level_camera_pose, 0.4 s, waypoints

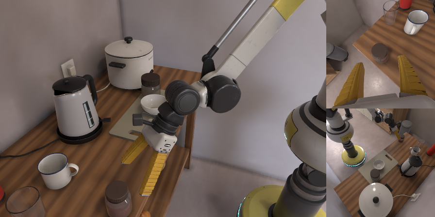R -78 533 429, -49 83 -28, -50 0 86, 99. Camera 644, 0 57 82, 100 -1 0
R480633357451583472450500586099

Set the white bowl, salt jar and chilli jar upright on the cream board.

R469652351451583472450500586098
